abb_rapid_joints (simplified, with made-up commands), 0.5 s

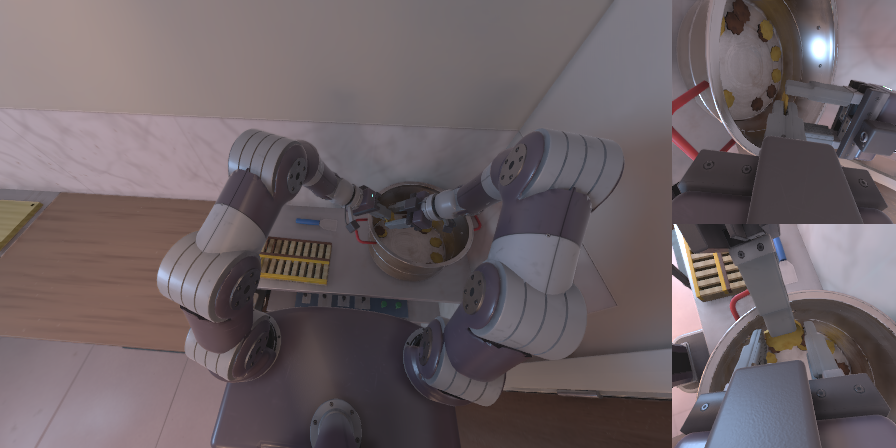R joints 14 16 30 107 70 45 -157, 445 -130 1018, 25 62 -74, 97 -18 18, 47. L joints -19 20 39 88 87 45 -66, 447 -108 1025, 10 -78 -62, -25 -62 74, 4. Torso joints 751. Base. Camera 13 5 1615, 55 5 -84, 9 -100 0
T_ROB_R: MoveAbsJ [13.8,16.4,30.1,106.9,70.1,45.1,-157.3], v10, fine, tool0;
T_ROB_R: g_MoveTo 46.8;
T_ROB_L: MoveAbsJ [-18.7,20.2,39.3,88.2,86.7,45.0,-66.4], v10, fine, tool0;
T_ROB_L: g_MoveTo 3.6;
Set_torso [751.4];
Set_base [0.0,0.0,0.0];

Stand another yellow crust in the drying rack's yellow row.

T_ROB_R: MoveAbsJ [13.6,17.5,29.6,106.3,68.3,43.9,-155.6], v20, fine, tool0;
T_ROB_R: g_MoveTo 91.5;
T_ROB_L: MoveAbsJ [-17.6,18.0,38.5,90.5,84.0,44.2,-64.5], v30, fine, tool0;
T_ROB_L: g_MoveTo 0.4;
Set_base [-0.1,-0.1,0.0];
